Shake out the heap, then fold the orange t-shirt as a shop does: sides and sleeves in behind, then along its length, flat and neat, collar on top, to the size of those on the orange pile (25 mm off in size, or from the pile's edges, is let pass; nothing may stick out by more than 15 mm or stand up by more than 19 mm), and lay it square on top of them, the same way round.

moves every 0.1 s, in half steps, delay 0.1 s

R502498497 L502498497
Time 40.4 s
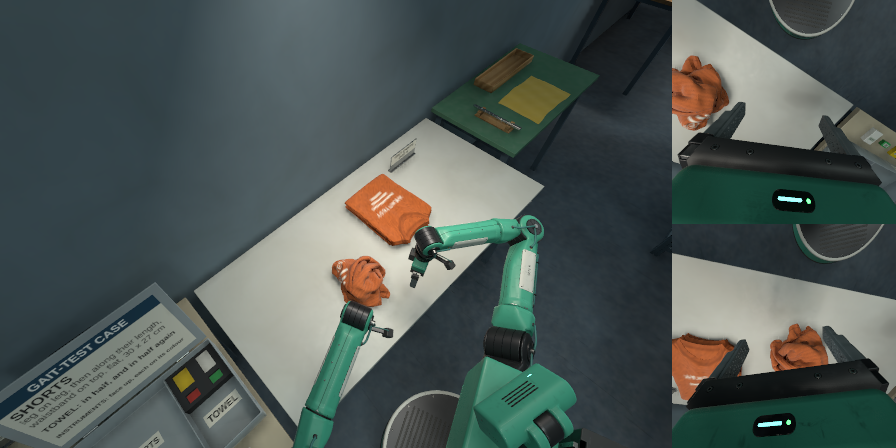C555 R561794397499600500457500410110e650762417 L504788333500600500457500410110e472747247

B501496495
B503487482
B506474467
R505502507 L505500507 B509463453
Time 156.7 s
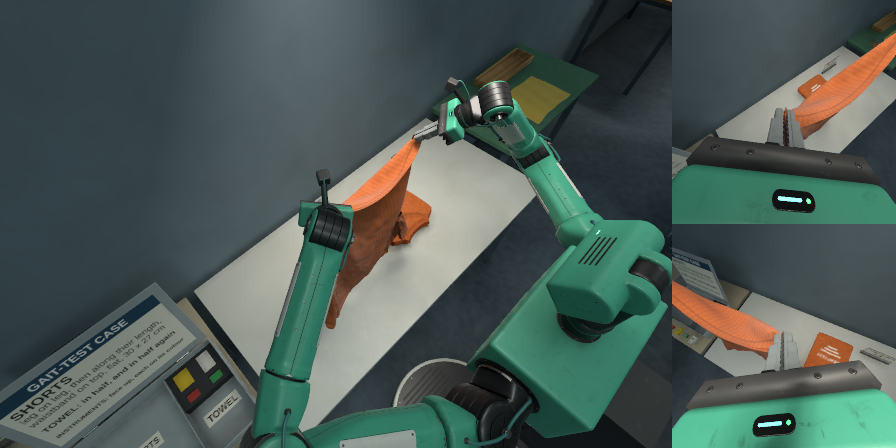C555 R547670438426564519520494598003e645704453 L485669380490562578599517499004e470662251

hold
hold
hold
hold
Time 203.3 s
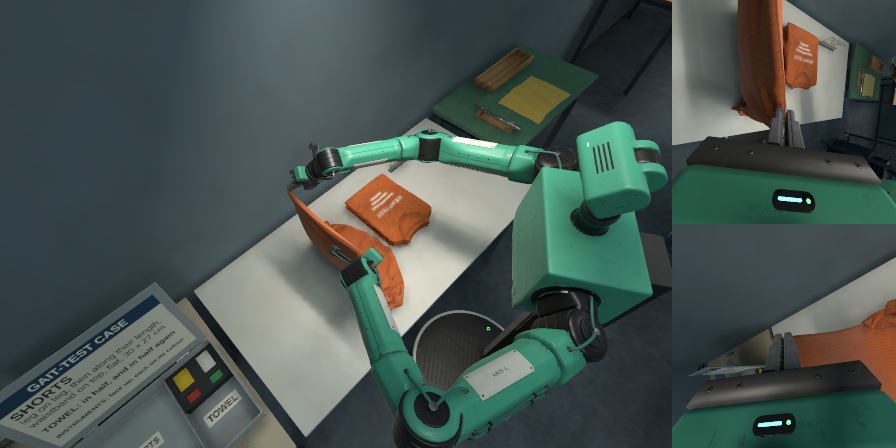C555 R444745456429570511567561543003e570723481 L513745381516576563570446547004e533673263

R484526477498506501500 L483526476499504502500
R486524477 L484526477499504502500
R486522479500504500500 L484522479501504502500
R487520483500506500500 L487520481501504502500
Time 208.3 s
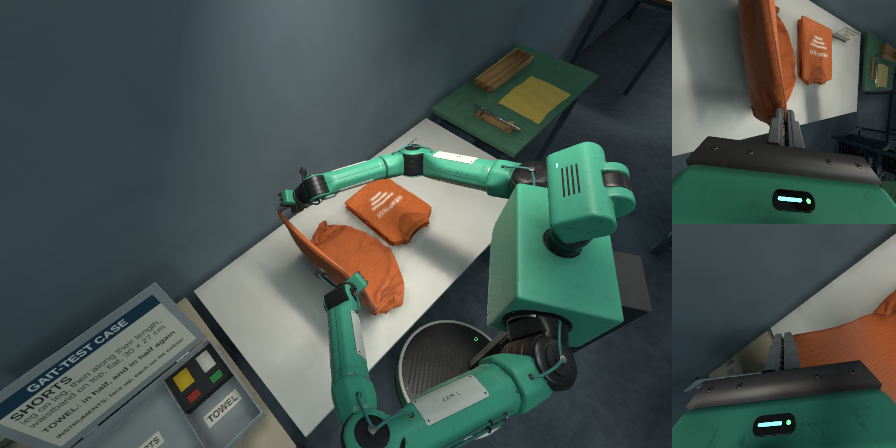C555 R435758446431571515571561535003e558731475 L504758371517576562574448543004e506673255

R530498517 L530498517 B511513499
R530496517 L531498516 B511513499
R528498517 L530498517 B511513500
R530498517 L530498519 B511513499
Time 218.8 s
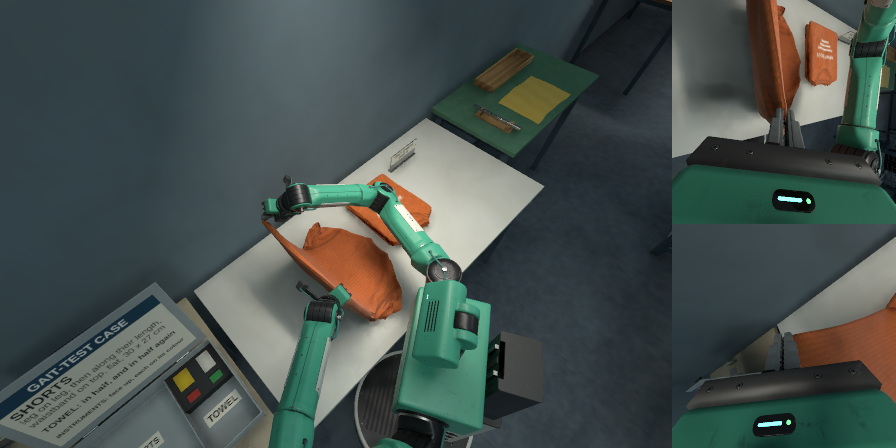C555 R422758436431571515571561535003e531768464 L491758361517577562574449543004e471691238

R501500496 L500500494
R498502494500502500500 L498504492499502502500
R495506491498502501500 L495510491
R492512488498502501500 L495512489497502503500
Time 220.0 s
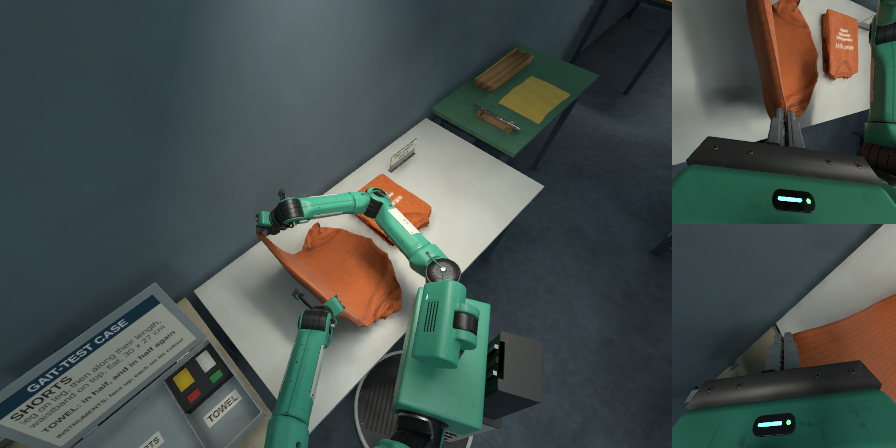C555 R415770429433573516574562527003e525774460 L484770354513582555582460541004e469694237

R482534476496506499500 L481536477493506511500
R481534477496506499500 L480536475492506509500
R480538475496506499500 L480538475493508511500
R479538473496508499500 L478538475493506511500
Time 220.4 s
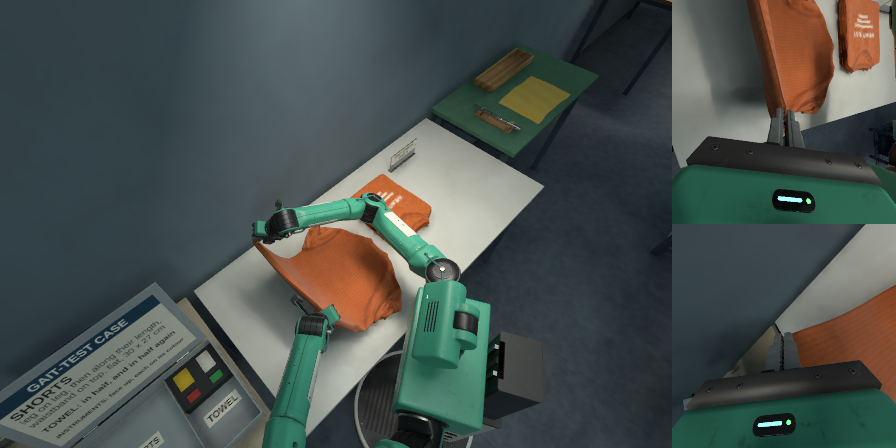C555 R410779424434574516575562521003e520778456 L479778349509586550587468538004e467695237

R478538473496508499500 L478540473493506511500
R478540473494508502500 L477544471491508513500
R478544473494508500500 L477546471491508513500e497502509
R478544473496508499500 L478544473491508511500e495502512
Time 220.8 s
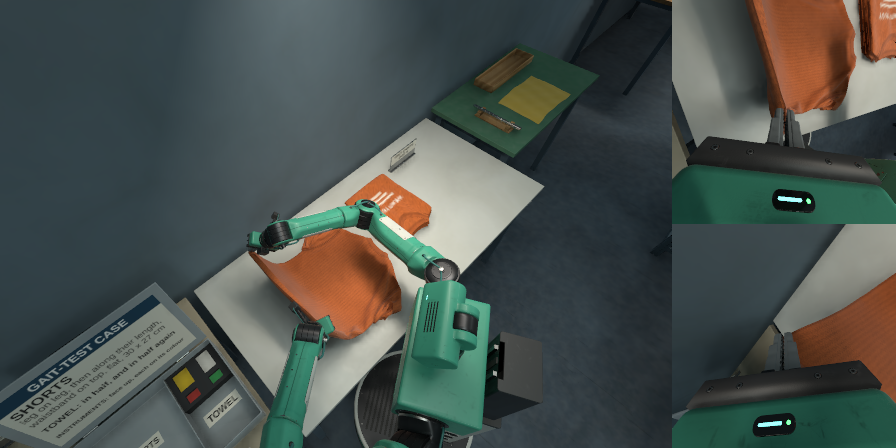C555 R405788418436575517577563513003e515782452 L474788344504589544591478535004e466696237

R477544471494508500500 L476544474491508511500
R477546471494508500500 L475548472491508513500
R477546471494508500500 L475548472491506513500
R477548471494508500500 L477548471491508513500
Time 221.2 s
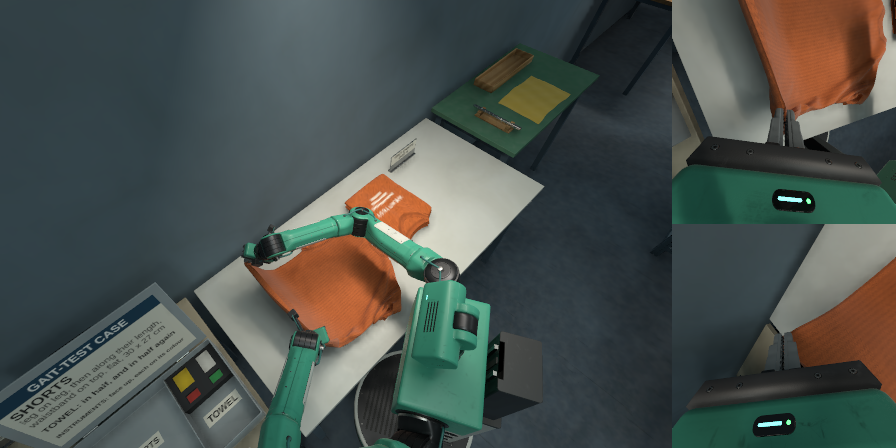C555 R399799412438576517578563505003e511787447 L468799338499592538594488531004e465697240

R475548472494508500500 L477548471491508513500e484518511
R475548472494508500500e477516471 L474548470491508513500e470538498
R478548473496510499500 L474550470491508513500e459554489
R477546471496510499500 L475550472491508513500e456562486
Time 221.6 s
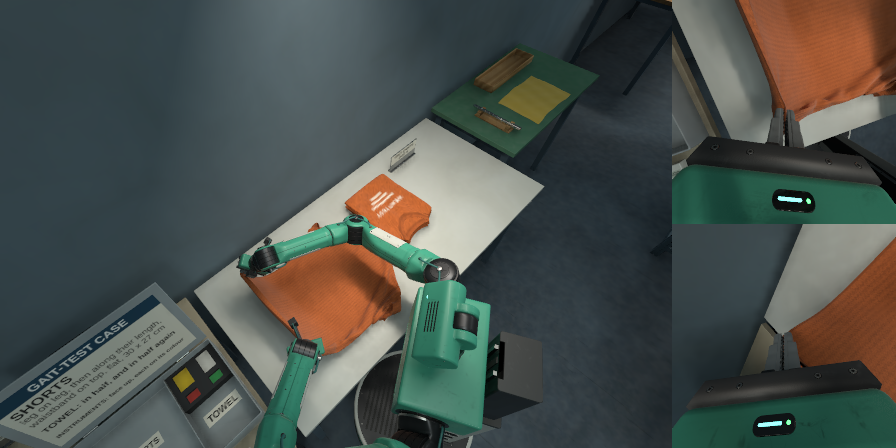C555 R393810407439577518578562497003e506791441 L462810332493594533597499525004e460703240

R477548471494508500500 L476550474491508513500e458568483
R478546475494508502500 L476548474491506513500e461570480
R478548475494508500500 L478548475491508513500e465574479
R478546475494508500500 L478548475491508513500e467580479
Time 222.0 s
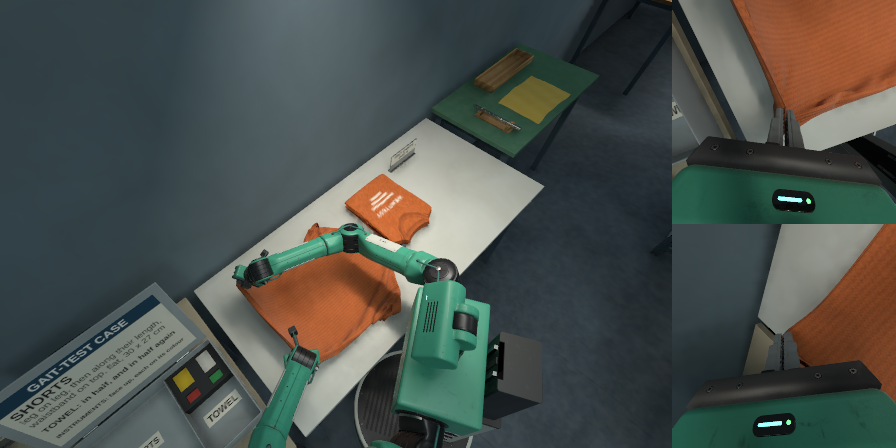C555 R387822401441579518578561489003e502796433 L456822326486595527598510519004e451719235

R480544475494508500500 L478546475491506511500e475564485
R480542475496508499500 L478544475491506511500e480554489
R481542477496508499500 L479542477493508512500e483552486
R481538477494506502500 L481542477493508511500e487544491
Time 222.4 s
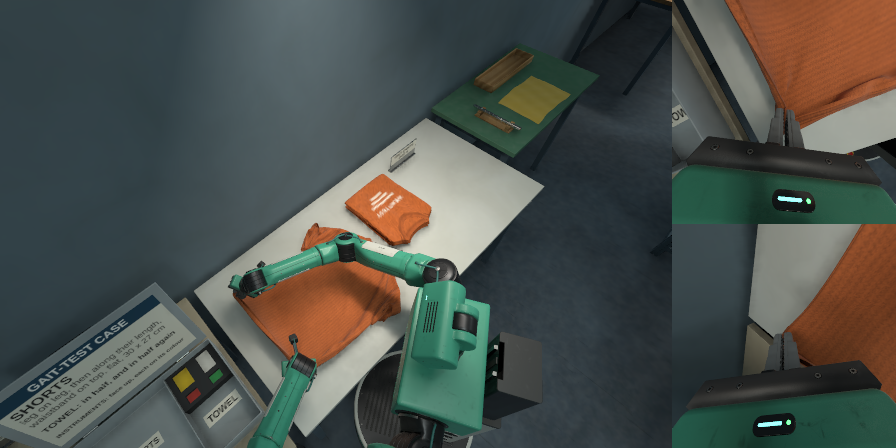C555 R382832395443580518578560481003e498800426 L451832321479595522597519512004e447732232

R481538477494506502500 L481542477493506511500e489546491
R484536480496506499500 L481538478493506511500e490550486
R484536480496506499500 L483538478493506511500e491544492
R484532480496506501500 L484536480494506508500e494542487
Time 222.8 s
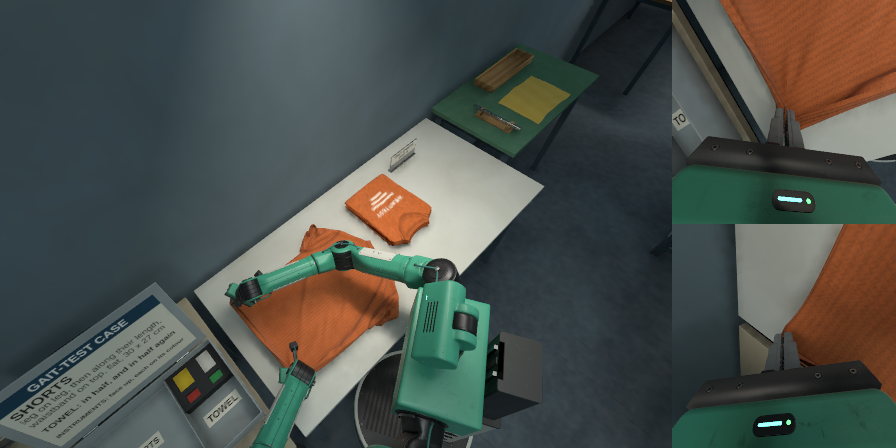C555 R377841391444581517577559476003e494802418 L446842316473594518596527506004e444742229

R486532481496506501500 L484534482494504508500e495548483
R487524483496506499500 L484528482496504507500
R487520483496504499500 L486524481496504507500
R486514481 L487518483495504506500e500520492
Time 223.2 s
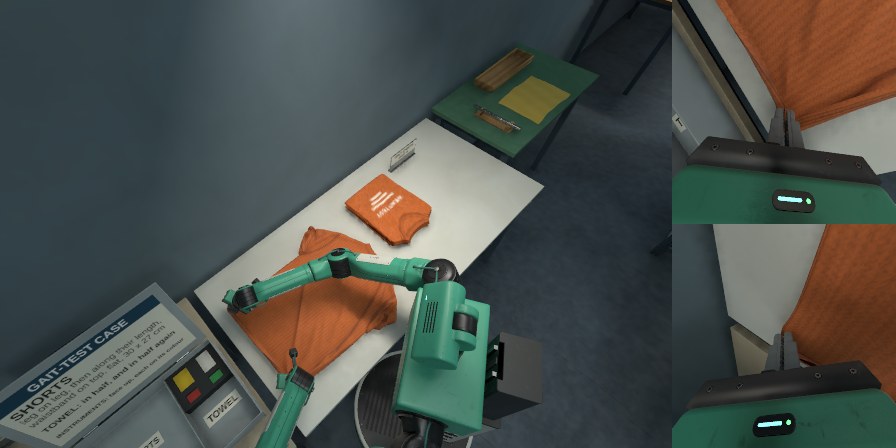C555 R374847386445582517576558471003e492804411 L442849312468594516595532502004e444749226

R487512483498502501500 L487514483495502506500e501522481
R487508485498504501500 L487510483497502505500e504526478
R488506487 L487508485e504522480
R490502488 L488506487499502502500
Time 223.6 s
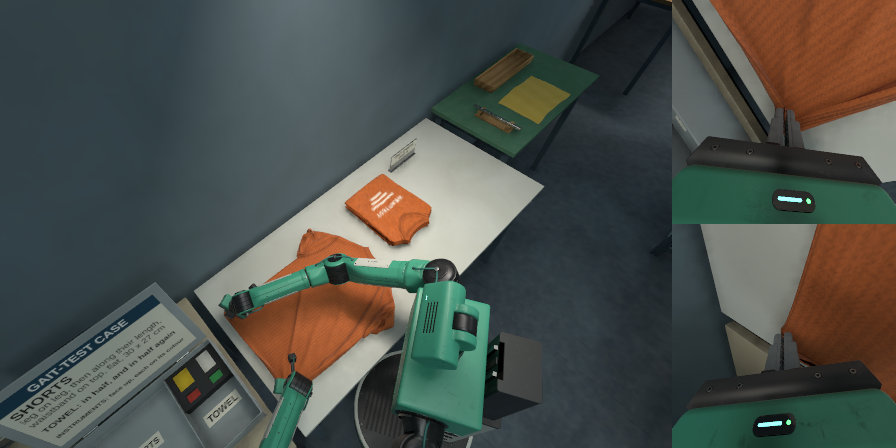C555 R370850383445582517576557468003e489803405 L439852308466593515594534500004e445754222

R493502490 L491504492
R496502493498502501500 L496502495
L499500496
R500498500500500500500
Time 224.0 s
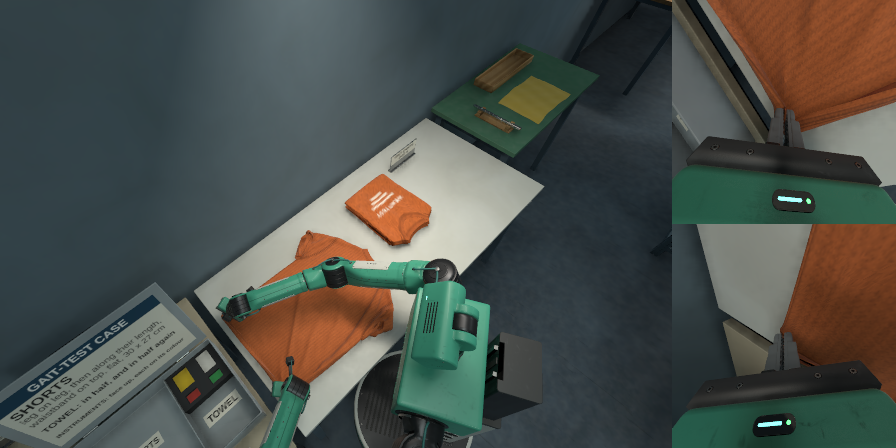C555 R368851381445582517575557467003e488803402 L437852307466593515594535499004e445755220

L502498499498500501500
hold
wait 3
R502498499
hold
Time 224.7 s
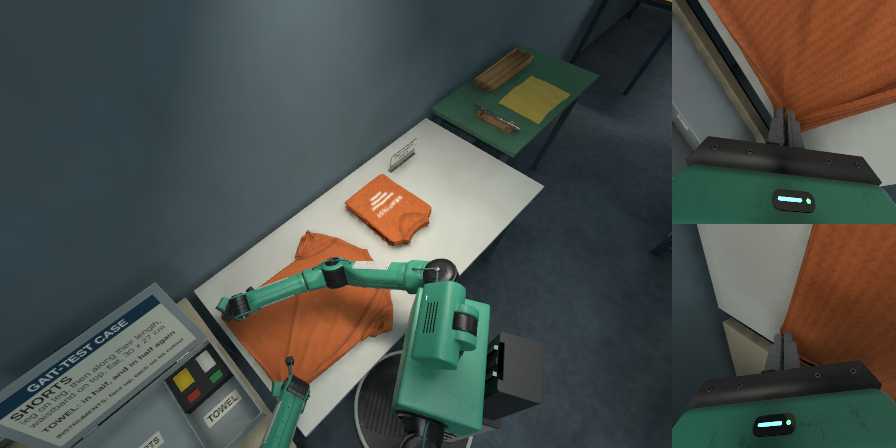C555 R368851381445582517575557468003e487802402 L437852307466593514594535499004e445754220

hold
hold
R502496501500500500528
hold
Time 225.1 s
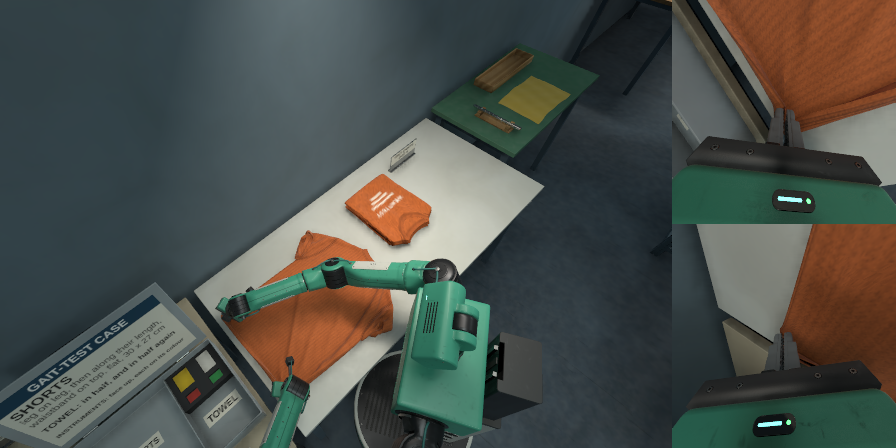C555 R368851381445582517576557468015e487802402 L437852307466593514594535499004e445754220

R504498499
hold
hold
R502498501
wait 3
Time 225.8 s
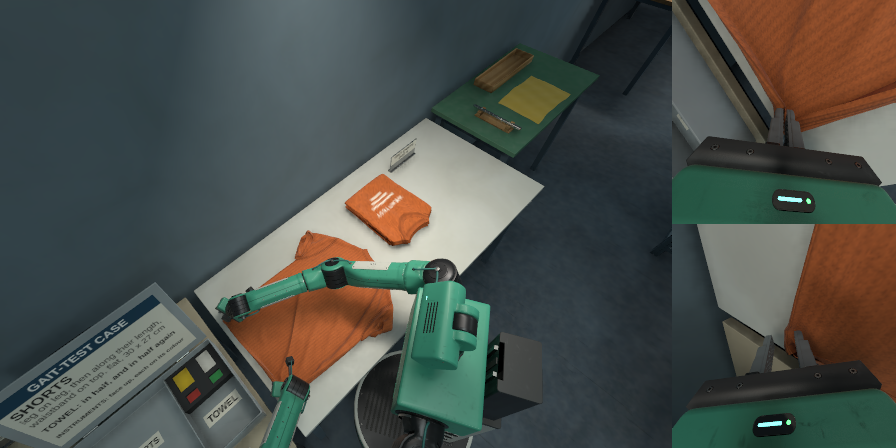C555 R368850381445582517576557468031e487802401 L437852307466593514594535499004e445754220

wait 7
R502496501
hold
R504490501
R508480498
R513468496
R518458497
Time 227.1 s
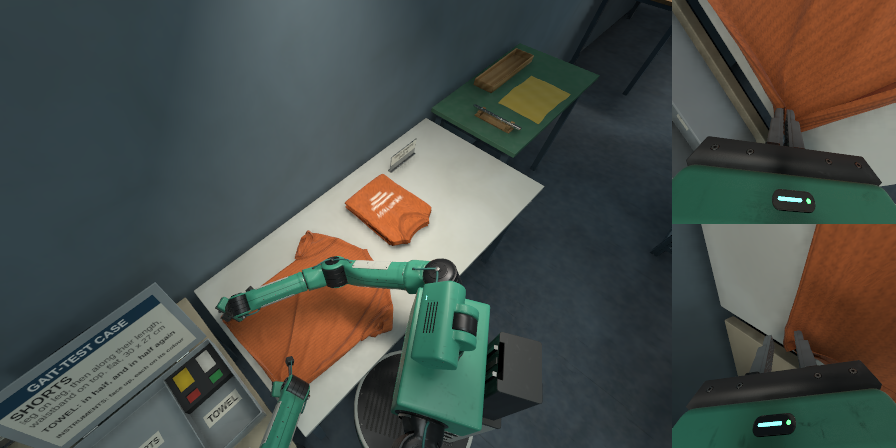C555 R369847380445582517576557468031e488802404 L437852307466593514594535499004e445754220

R520450496
R523446493
R526448495
R529454498501498498500
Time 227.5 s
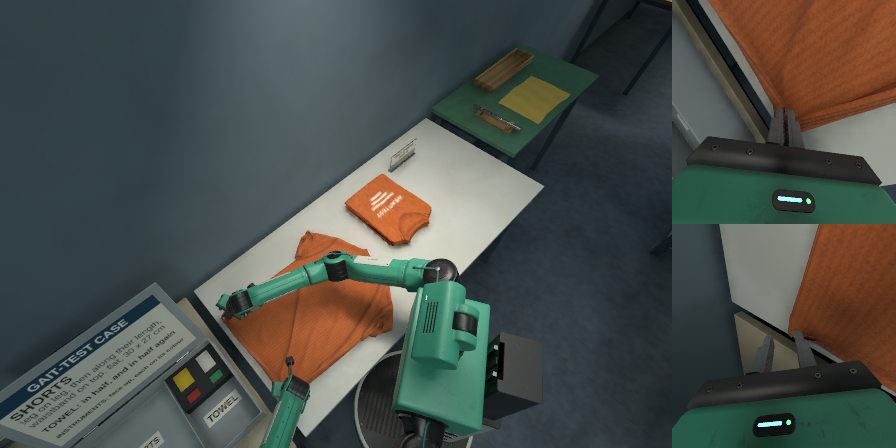C555 R374836379445582517575557468031e489800409 L437852307466593514594535499004e445754220

R536458502
R547458509503496495500
R559458516505494494500
R569456521505494494500
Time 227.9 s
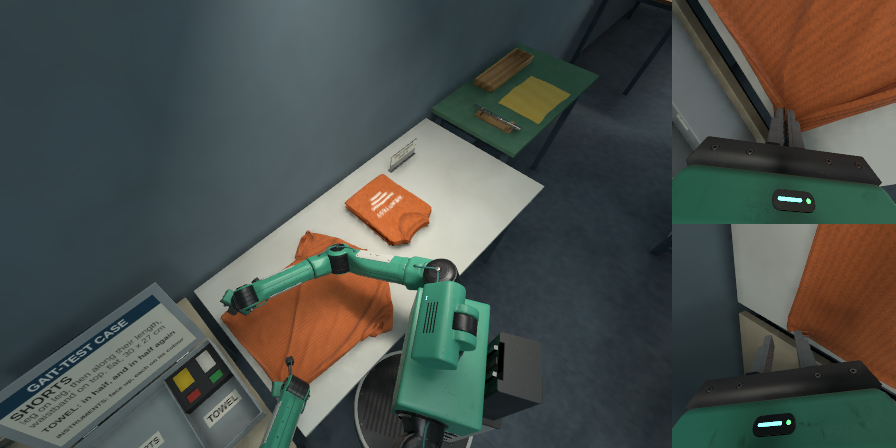C555 R384827381447583517578556472031e493799418 L437852307466593514594535499004e445754220

R577458529503496495500
R583460534502496493500
R591460540504494493500
R594462543504494493500
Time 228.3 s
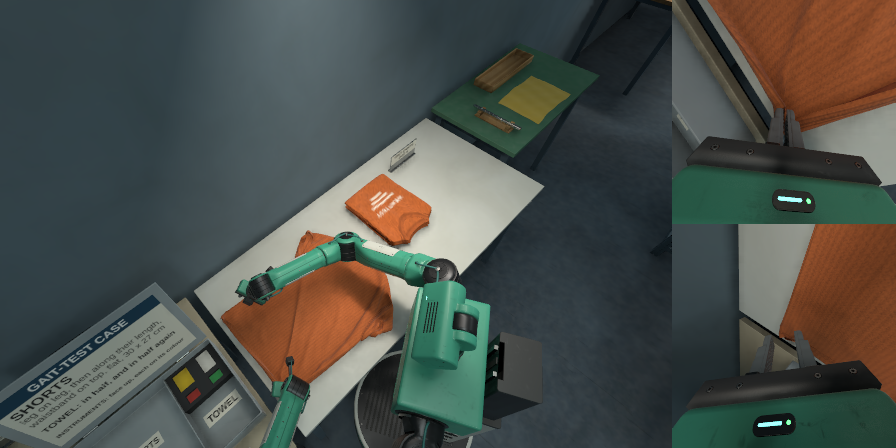C555 R402818388450584518581553477031e502798432 L437852307466593514594535499004e445754220

R594468543504494493500
R595472545505494494500
R592478544504494493500
R587482541504494493500
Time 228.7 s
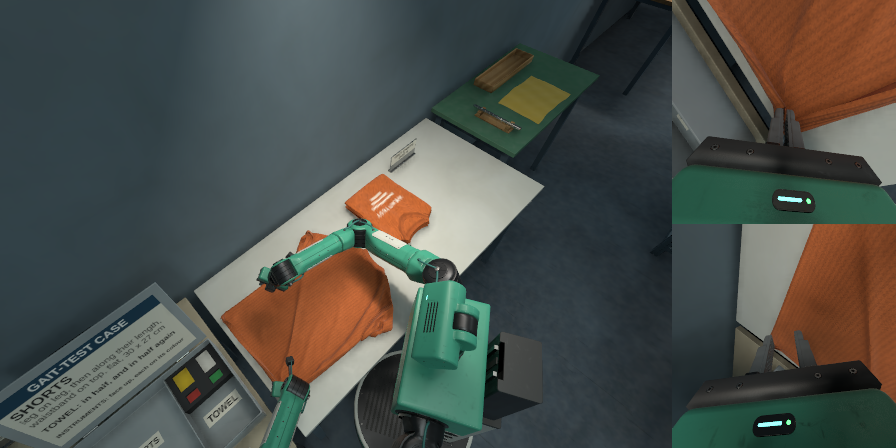C555 R423812397452586518584551482031e514797446 L437852307466593514594535499004e445754220

R583486540502494493500
R582490538502492491500e560486549
R580492539501490489500
R578492539501490489500
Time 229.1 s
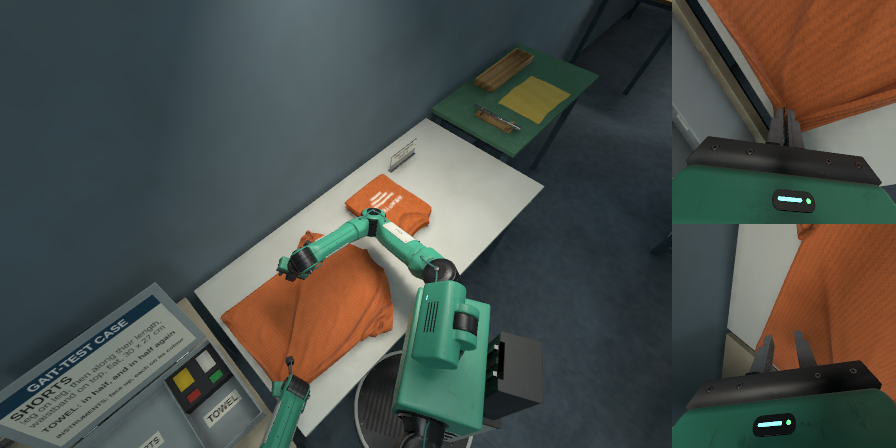C555 R440810406456588517588546489031e528795456 L437852307466593514594535499004e445754220

R578494539502490491500
R578494538502490491500
R578492538502490491500
R576492538502490491500
